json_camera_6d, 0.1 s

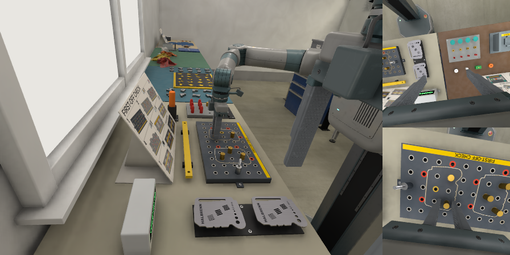R 110 30 916, -5 87 49, 7 50 -87, 35. L 154 79 230, -6 87 49, 7 49 -87, 128. Base. Camera 485, 6 -87 -49
{"right": {"position": [0.110, 0.030, 0.916], "rotation": [0.996, 0.011, 0.088, 0.071, 0.495, -0.866], "gripper": 0.035}, "left": {"position": [0.154, 0.079, 0.230], "rotation": [0.996, 0.014, 0.089, 0.071, 0.492, -0.868], "gripper": 0.128}, "base": [0.000, 0.000, 0.000]}

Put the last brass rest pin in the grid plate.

{"right": {"position": [0.111, 0.021, 0.912], "rotation": [0.996, 0.013, 0.088, 0.070, 0.496, -0.866], "gripper": 0.035}, "left": {"position": [0.155, 0.079, 0.230], "rotation": [0.996, 0.014, 0.089, 0.071, 0.491, -0.868], "gripper": 0.128}, "base": [0.000, 0.000, 0.000]}
